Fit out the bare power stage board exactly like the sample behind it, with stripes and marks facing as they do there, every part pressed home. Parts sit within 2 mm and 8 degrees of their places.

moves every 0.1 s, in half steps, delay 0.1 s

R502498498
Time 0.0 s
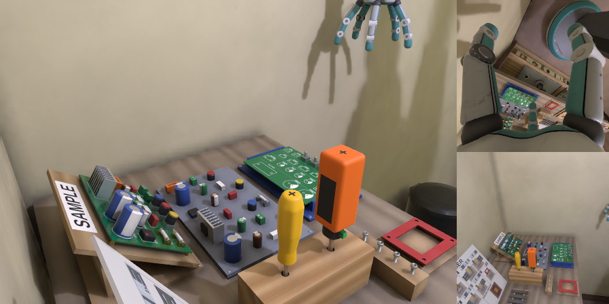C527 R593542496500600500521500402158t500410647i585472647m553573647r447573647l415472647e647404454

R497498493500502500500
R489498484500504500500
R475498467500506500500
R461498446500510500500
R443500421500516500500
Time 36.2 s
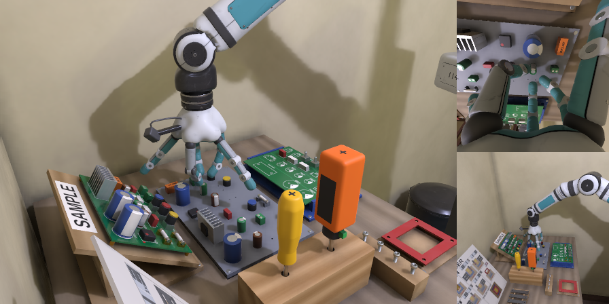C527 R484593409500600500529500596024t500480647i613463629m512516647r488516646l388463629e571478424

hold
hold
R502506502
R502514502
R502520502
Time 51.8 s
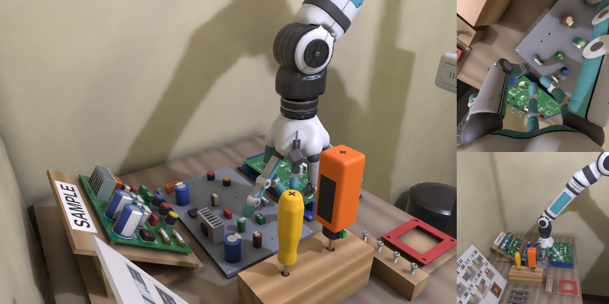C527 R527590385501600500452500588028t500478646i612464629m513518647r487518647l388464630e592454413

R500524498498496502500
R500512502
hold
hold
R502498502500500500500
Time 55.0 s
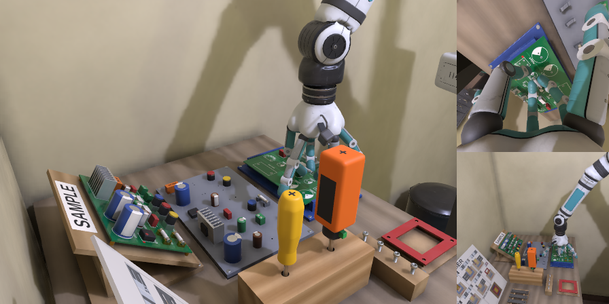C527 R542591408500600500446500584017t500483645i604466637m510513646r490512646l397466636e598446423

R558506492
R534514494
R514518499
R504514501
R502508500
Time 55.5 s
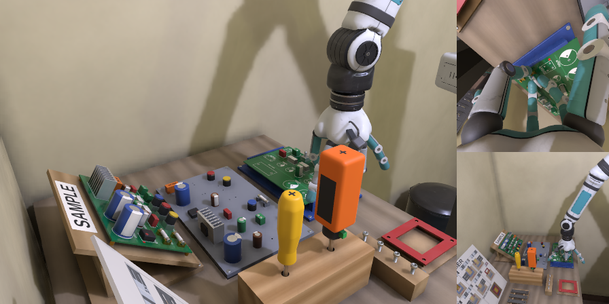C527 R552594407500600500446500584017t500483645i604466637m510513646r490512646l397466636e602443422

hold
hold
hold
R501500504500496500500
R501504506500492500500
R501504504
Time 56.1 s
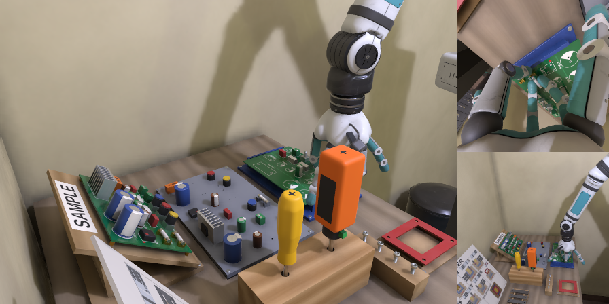C527 R552595407500600500445500583017t500483645i604466637m510513646r490512646l397466636e601444422

R502504502
R502502502
R502502502
R502502500i502499498r501500500l498499499
R502500498t500497501i506498495m501502500r499503501l494498496
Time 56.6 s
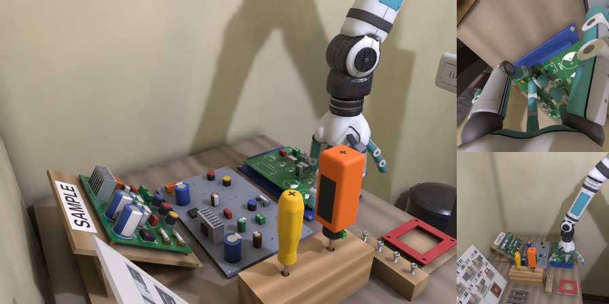C527 R552596407500600500443500582016t500484645i604466637m510513646r490512646l397466636e600445422

Rt500495502i508497493m502504501r498505501l492498494
R502496500i507498494r498505501l494498494
R502486502500502502500
R502478502500506500500t500499500i502499498r499501500l498499498
R498478500500506500500l498499498
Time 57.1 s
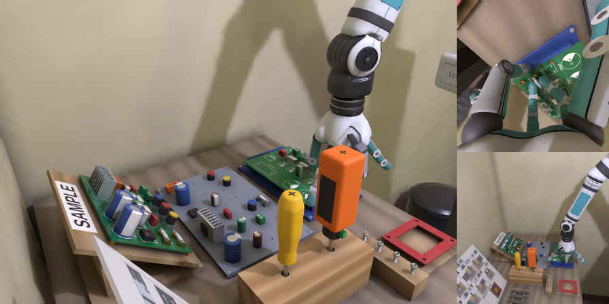C527 R552595406500600500443500582025t500479647i612464630m512516647r488517647l390464632e601444422

R492486497
R491492494l497499498
R493498495l497499497
Rl498500498
R500500502l499500499
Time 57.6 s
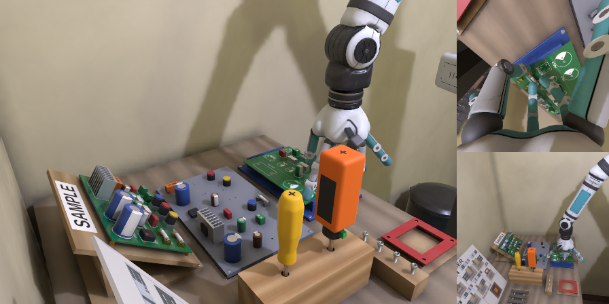C527 R551592405500600500445500584026t500479647i613463629m512517647r488517647l388463630e603443422

hold
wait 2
R502502502
R502504502
R502506502
R502506502
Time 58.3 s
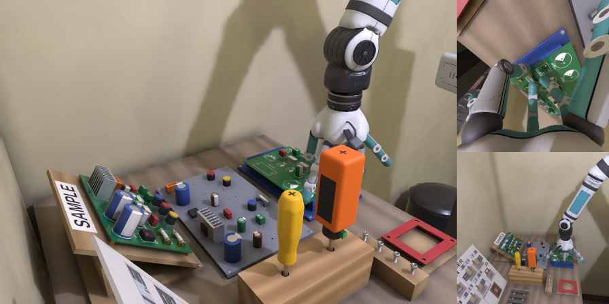C527 R550593405500600500445500584025t500479647i613463629m512517647r488517646l387463629e602444422

R502508500
R502510500
R502514500r499501502
R502514502
R502516500r498503503
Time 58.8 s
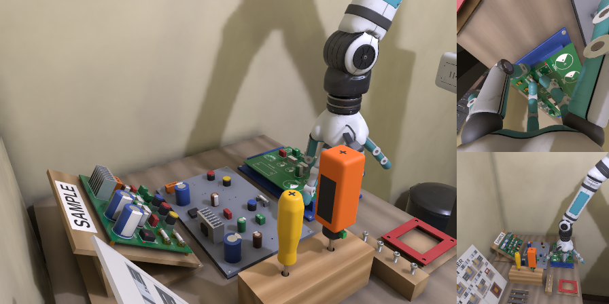C527 R550595405500600501446499584024t500479647i613463629m512517647r490515644l387463629e601445421

R502520500r496504504
Rr495506505
R502518498
Rr494509508
Rr493510508
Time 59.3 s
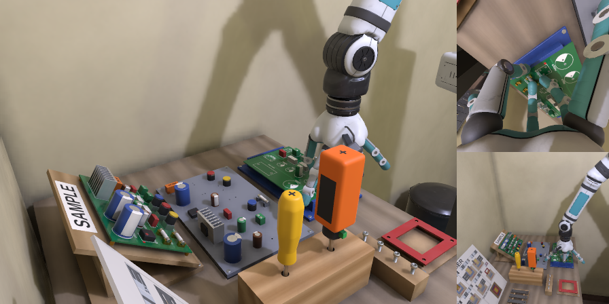C527 R550595405500600501446499584022t500479647i613463629m512517647r490512642l387463629e600445421

R500512498498498500500r493511509
R489490494498486500500r492513509
R468468488498468500500t500502500m499498500r495509507
R434458480498440500500t500504500m498497500r502500501
R405458475498414500500t500504498i499500501m497496498r507491495l501500501
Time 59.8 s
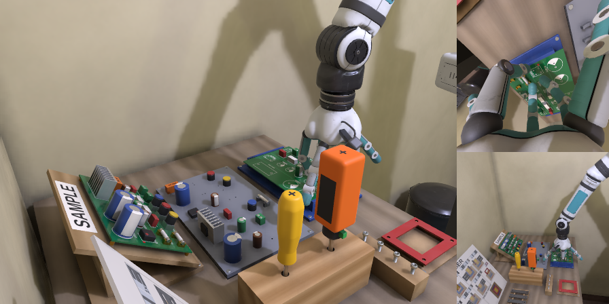C527 R545591403500600501431499573028t500480647i613463629m512516647r485521650l387463629e601445421

R392476470498400500500t500501500i501500500m499498500r505494497l499500500
R388492468498396500500t500501500
R388498468500396500500t500500501
R390498468500396502500
R399506472500404502500
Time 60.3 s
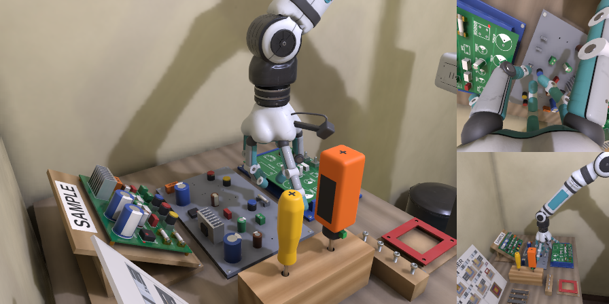C527 R514587394501600500401501486018t500483646i612464630m510514647r490514647l388464630e589455418

R413518476500416502500
R440528483500440502500
R469534492498470502500
R490528498498488502500
R500514502
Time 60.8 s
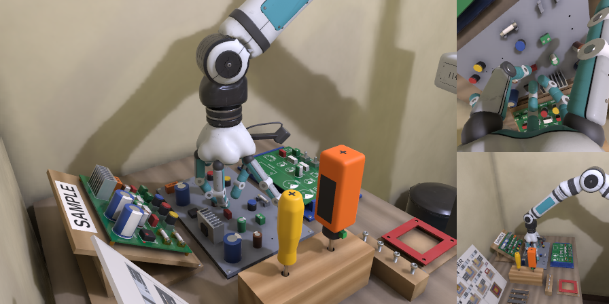C527 R497594389501600500424500435018t500483647i612464630m510514647r490514647l388464630e577471414

R502506502
hold
hold
hold
R502506500
R502514500
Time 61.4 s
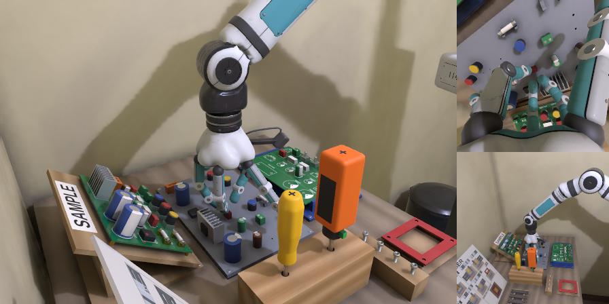C527 R497595389500600500424500435018t500483647i612464630m510514647r490514647l388464630e576473414

R502520502
R502518502t500502500m498498500r501498500l499499499
R502514502t500505500m496495500r503495500
R502508502
Rt500505500m496495499r504495499
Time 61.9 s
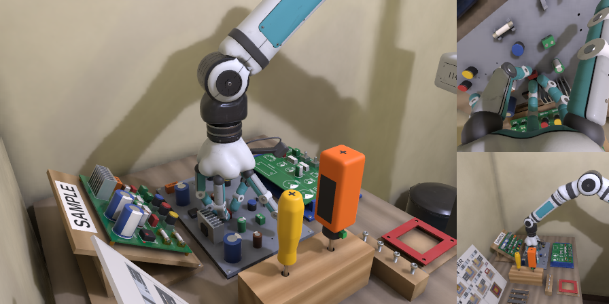C527 R497600389500600500424500435015t500485647i612464630m509512647r491513647l388463630e575476413

Rt500505500m498498499r504495499
Rt500502498i501500499m497497497r502497498
Rt500507495i499500501m494492495r505494495l502501502
R502496502t500512491i496501504m492489492r507490492l505502505
R502492502t500514491i493502506m492488492r508490492l507503506
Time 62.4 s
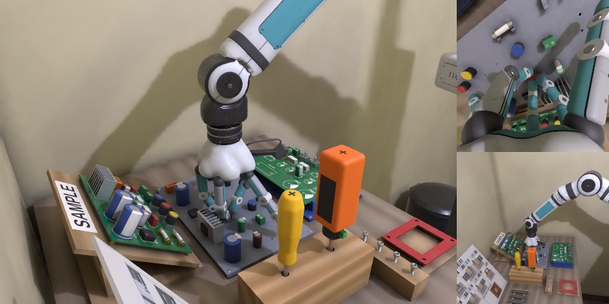C527 R497600389500600500424500435008t500488647i611464631m507509647r493509647l388463629e574476413

R502488502t500513492i493502506l507502506
R502482502500502500500i493502505l506502505
R504470503500506500500i495502504l506502505
R507458505500510500500
R516448511500526500500i496501503
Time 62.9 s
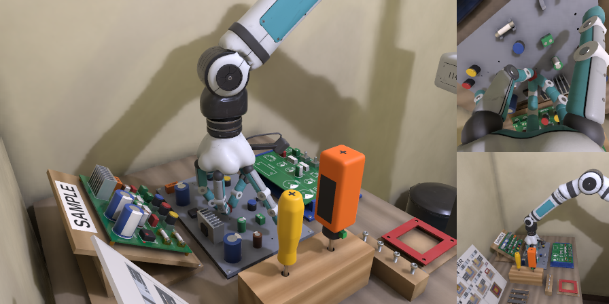C527 R497596389500600500423500436006t500489646i602467639m506509647r494509646l397467638e576473414

R525444517500542500500i498501501
R535460522500560500500
R542482528500578500500
R549496533500594498500
R554498536500602498500
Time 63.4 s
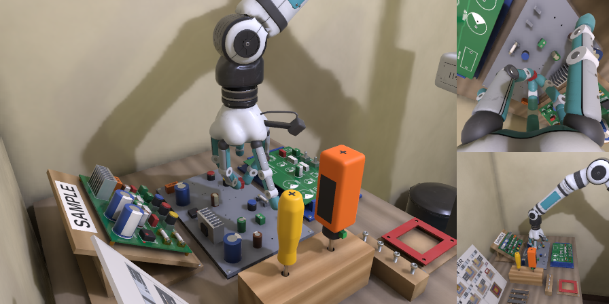C527 R504586393499600500402499478006t500489646i596469643m507509647r494509646l400468640e583462417

R556498537500604500500
R556498537500606500500
R556498537500606500500
R556498537500608500500
R556498537500610500500
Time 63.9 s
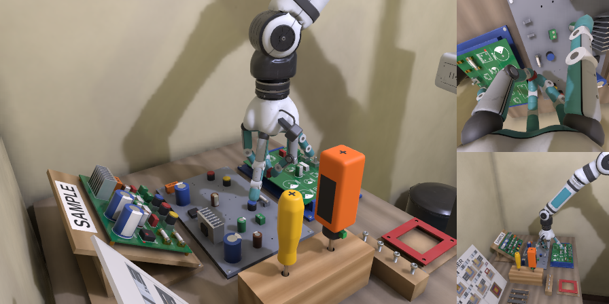C527 R519586403500600500429500570006t500489646i595470643m507509647r494509646l400468640e591452422

R558498539500610500500
R558498539500608500500
R558498537500608500500
R555500534500602498500
R547500531500588498500
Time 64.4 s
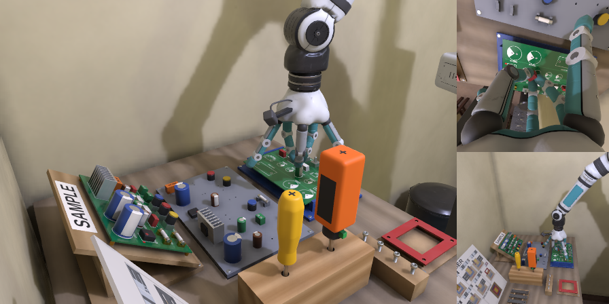C527 R535586413499600500524500597006t500489646i595470643m507509647r494509646l400468640e599445426

R536504525500570500500
R527514517500550500500
R518524511500532500500
R509530506500516500500
R504526503500506500500
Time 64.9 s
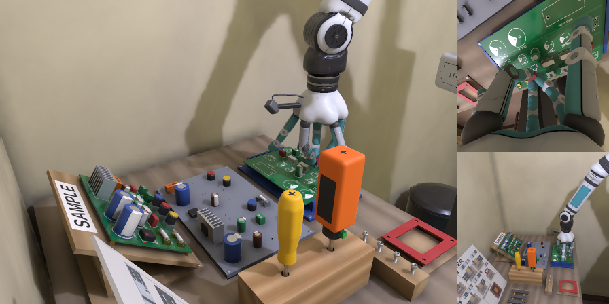C527 R544589418500600500575500566006t500489646i595470643m507509647r494509646l400468640e601443429

R502516502
R502506502
hold
hold
hold
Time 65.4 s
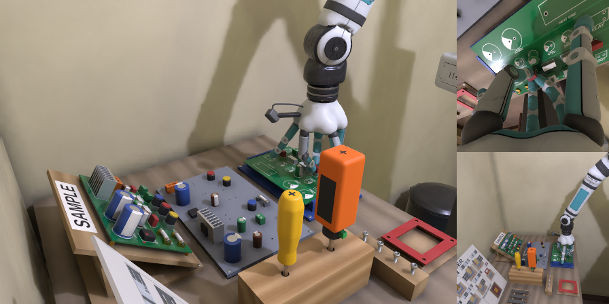C527 R544594419500600500577500564006t500489646i595470643m507509647r494509646l400468640e598445428

R502500502499514506500
R504500503496526509500
R506500503497520506500
R504500503500508502500
hold
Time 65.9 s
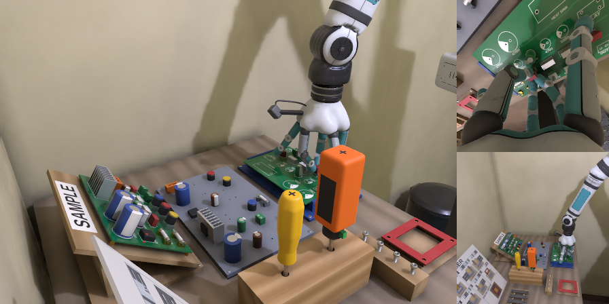C527 R545594419496600499584504554006t500489646i595470643m507509647r494509646l400468640e599444428

R500500502
R502502502
R502504502
R502506502
R502508502
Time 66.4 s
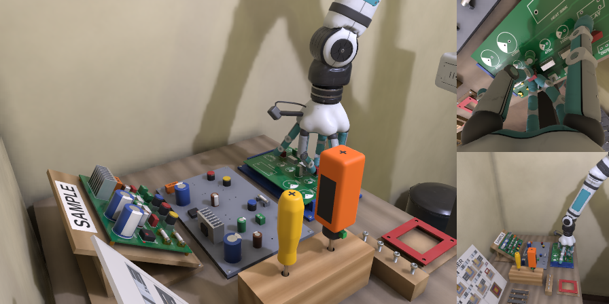C527 R544595419496600499584504554006t500489646i595470643m507509647r494509646l400468640e599445428

hold
R502506500
hold
hold
R502506502t500515491m491487490r508489492
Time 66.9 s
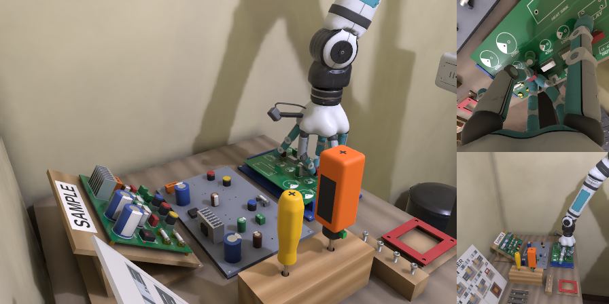C527 R544595419496600499584504554006t500489646i595470643m507509647r494509646l400468640e598445428

R502510502t500521485i505498496m487482485r511484487
R502514502t500522484m487481484r512483486
R502516500m487481485l501500500
R502512500i505498497r512483487
hold
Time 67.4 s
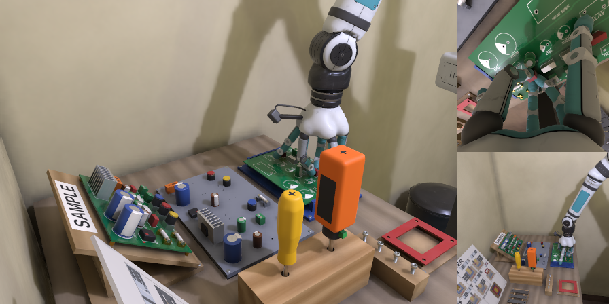C527 R544596419496600499584504554004t500490645i595469643m506508646r494508645l401468640e597446428

Rm487482485r513483486l504501502
Rl506502503
Rt500517489i501500499m490486489r510486490l504501502
R502506502t500506497i499500500m496495497r503495497l499500499
R502500502t500499500m500500501r499500500l495499498
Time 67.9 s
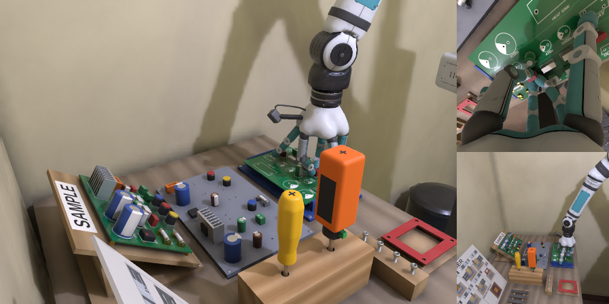C527 R544596419496600499584504554005t500489645i597468642m506508646r494508646l406469642e597446428

R502500502m500501500l496499498
R502498500t500500499m500500499r500500499
R502484500t500500499m501501499r500501499
R500470500500498500500m500500499
R492462486500486500500t500497499m502502499r498503499
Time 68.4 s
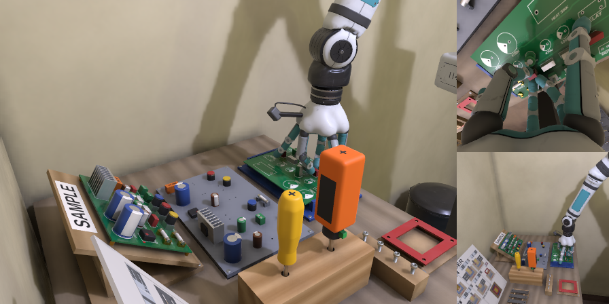C527 R544594419496600499584504554010t500487645i593470644m508510646r493510646l401468640e599445428

R478464466500472500500t500493501i512496492m504506500r496506501l493497495
R455478435500448498500i511497493l490496492
R435494409500424498500i515495489r497504501l489496491
R424500391500410498500t500498501i508498494l492498493
R421500384502406498500l495499496
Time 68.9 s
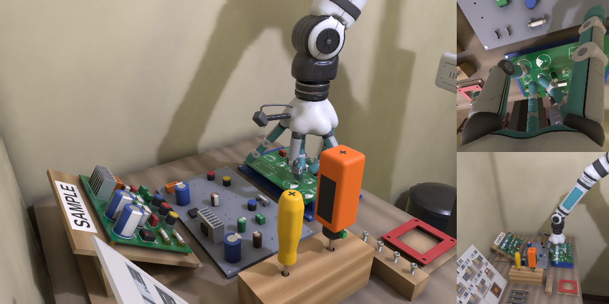C527 R533588402498600498550502587023t500480646i605466636m511516646r489516646l392465633e598446423

R419498384502404498500i504499496
R423498387500406500500i504498496l498499499
R436502405500422500500
R452506430500442500500i506498494
R472514462500466502500i504499496
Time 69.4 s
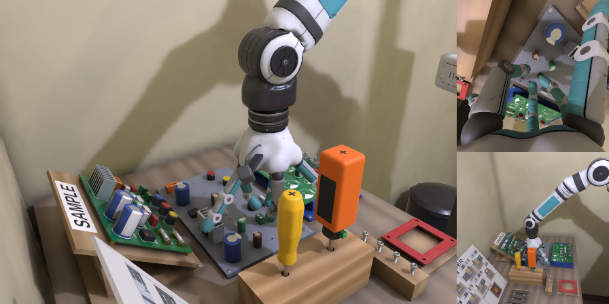C527 R513589372500600501470500596024t500480647i608464633m512516646r488516646l388463630e586462408

R490520486498486502500i503499498
R498516498l498499498
R502508502i504499496
R502502502
Rl499500499
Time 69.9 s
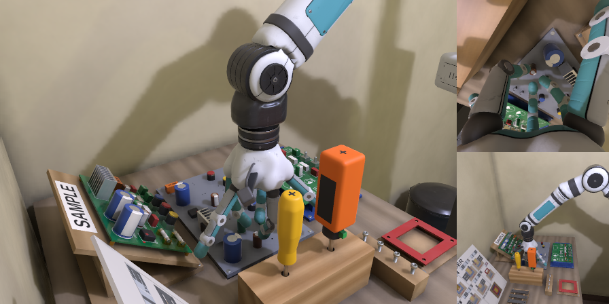C527 R510593369500600500460500592024t500480647i611464630m512516646r488516646l387463629e583468404

hold
hold
R502506502
R502516502
R502520502
R502518502t500502500m500499500r500499500
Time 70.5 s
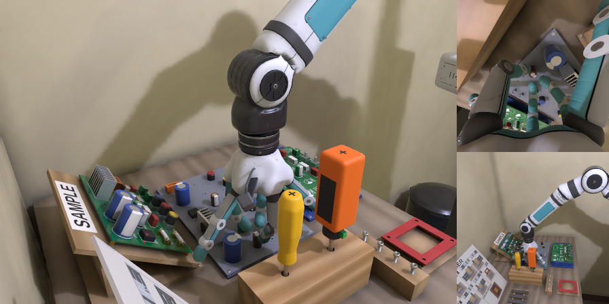C527 R510596368500600500460500592024t500480647i613463629m512516646r488516646l387463629e582469404

R502514502t500505500m498497500r502497500
R500508502t500505500
Rt500505500m497497500r503496500
R502498502t500505500m497497500r503496500
Rt500505500m497497500r503496500
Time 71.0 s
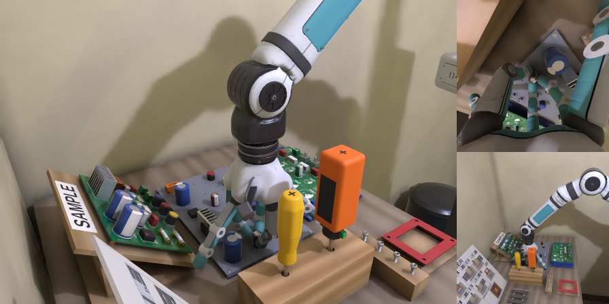C527 R510599369500600500460500592015t500485647i613463629m509513646r490513647l387463629e581471404

Rt500500499m497496500r500500499
Rt500506496i499500501m498496497r503496497l501500500
Rt500515491i496501504m493490493r508489493l503501502
R502496502t500521487i494502505m490486489r511485489l505502505
R502492502t500516490i494502505m492489492r509488492l506502505
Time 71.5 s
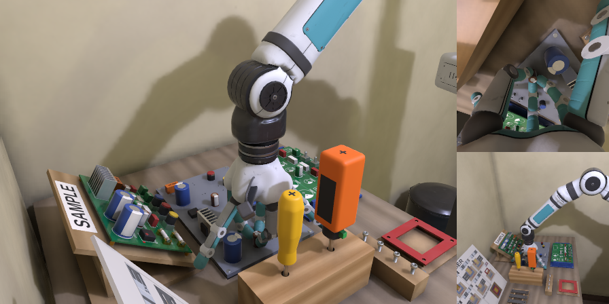C527 R510599369500600500460500592011t500488646i611464631m508511646r492512646l392465633e581471404

R502488502i494502505l505502504
R502482502500498500500t500516490i494502505r509487491l505502504
R503474505500494500500i494502505m492488491l505502503
R504466511500490500500i494502504
R506464521500476500500t500517489i494502504m491488491r509486490l503501502
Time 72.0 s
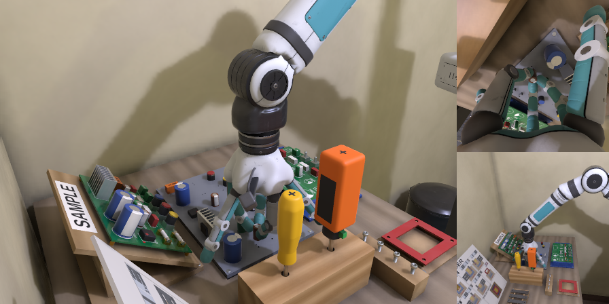C527 R510594369500600500457500590010t500488646i602467638m508511646r492512646l400468640e582469404

R508466532500458500500m491487491l505501503
R512480545500438500500t500519488i495502503m491486490r510485489l506502503
R516492556500422500500t500521486m489485488r512483488l504501502
R519498562500414500500r512483487l503501501
R519498564500412500500i497501501l504501502
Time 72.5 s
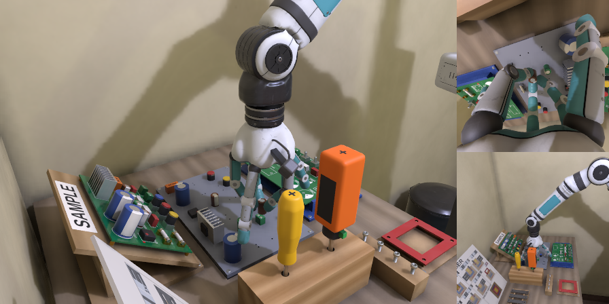C527 R513589380500600500417500555010t500488646i595469643m507511646r492512646l406470643e586462410

R519498564502410500500i497501501
R519498564502408500500
R519498564500408500500i497501501l502501501
R519498564500408498500
R519498564500408500500
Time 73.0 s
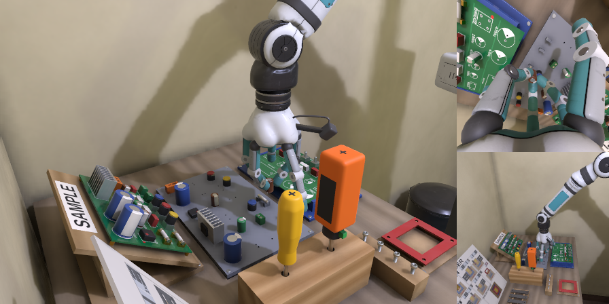C527 R518589397500600500404500473010t500488646i590471644m507511646r492512646l410471645e588456418

R519498564500408500500
R519498564502410500500
R517498562502412500500
R519498562500412500500
R519498562500410500500
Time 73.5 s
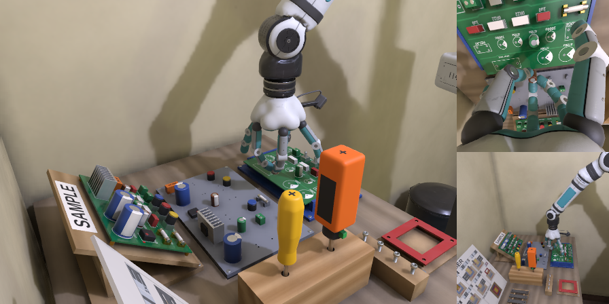C527 R523589414500600500458500409010t500488646i589471645m507511646r492512646l411471645e591451426

R518498560502414500500
R516500556502420500500
R514500547500434500500
R510500534500452500500
R506504521502468500500
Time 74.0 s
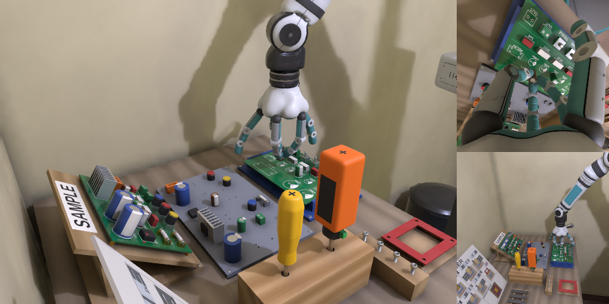C527 R527589429500600499528500404010t500488646i589471645m507511646r492511646l411471645e593449433

R506512511502484500500
R503514505
R502508502
R502502500
hold
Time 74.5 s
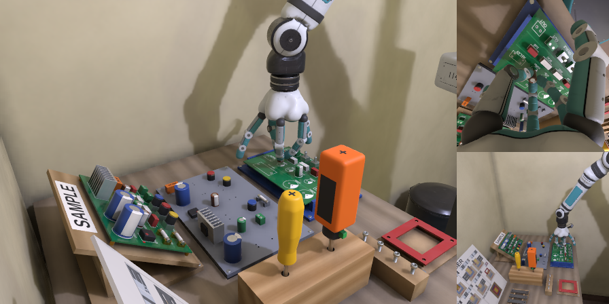C527 R527592431500600500539500408010t500488646i589471645m507511646r492511646l411471645e592450434

hold
hold
R502500502498494500500
R502502502496488499500
R502502502
R502502502
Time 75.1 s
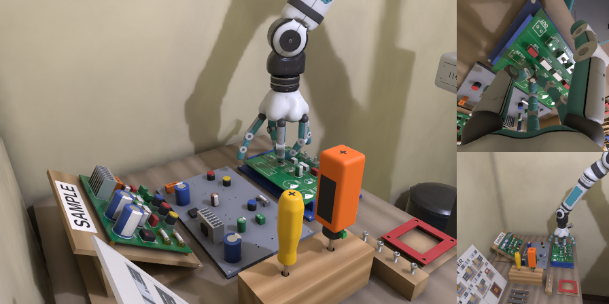C527 R527592431500600499542499409010t500488646i589471645m507511646r492511646l411471645e591450434

R502502502
R502504500
R502510500
R502514500
R502518502
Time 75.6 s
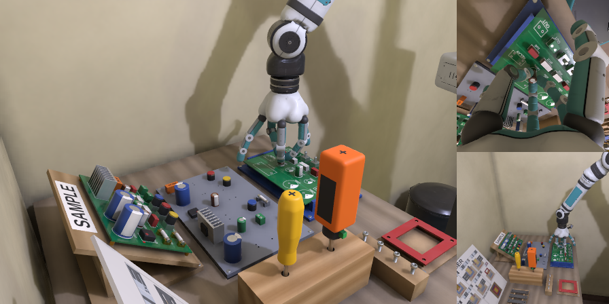C527 R527593431500600499543499410010t500488646i589471645m507511645r492511646l411471645e591451435

R502518502
R502514500
hold
hold
R502516500
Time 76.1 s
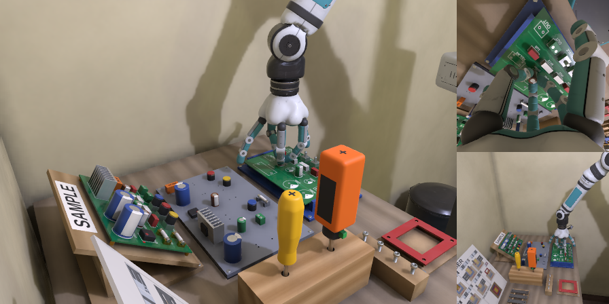C527 R527594431500600499543499410010t500488646i589471645m507511645r492511646l411471645e590452435

R502518500
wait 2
R502508500t500511494m494492495r506491495
R502500500t500499500m500499500r500499500
R502500500m500501500r500501500
R502498502
R502484502t500500499m500501499r500501499
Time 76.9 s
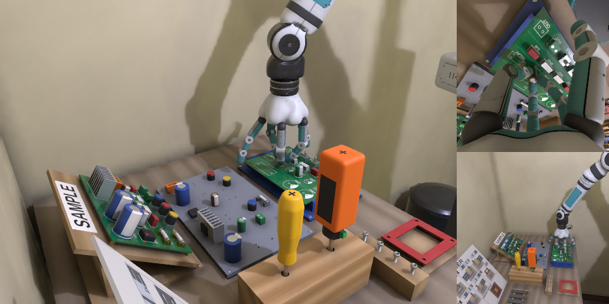C527 R527594431500600499543499410013t500486646i589471645m508512646r491513646l411471645e590451434

R500468500t500499499i502499499r499501499l498499499
R485460495502498502500t500498499m501501499
R463464489504496501500t500497500i508497496m501501500r499501500l492497496
R427478477506496499500t500497501i512496493m502501501r499501501l487496492
R396494467508494499500i513496492m501501501r499501501l484495489
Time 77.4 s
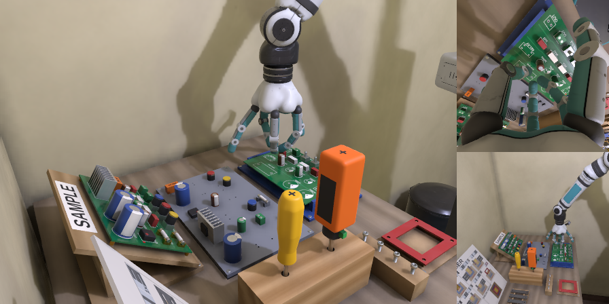C527 R521586429500600501545501411017t500484646i594469642m509513645r490514645l406469643e592449434

R377500462508494501500i512496492m501501501l487496491
R373498461509494504500i510497493m501501501l490497492
R383498463509492504500t500499500i508497493l494498495
R394498467508492503500l497499497
R402502470506494503500l497499497
